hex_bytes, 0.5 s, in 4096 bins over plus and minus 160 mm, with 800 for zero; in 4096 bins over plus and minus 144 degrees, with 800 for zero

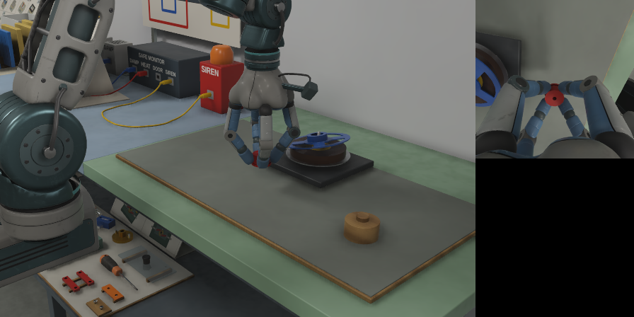R 43 381 942, 1 100 0, -99 1 -10, 24, tips 0 -22 157, 22 0 157, 0 20 157, -21 0 157. Base. Camera 1308, 0 38 92, 100 0 0

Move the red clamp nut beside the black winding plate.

819835A377FD7FB869F1B800800800800800800800800800800800800800800800
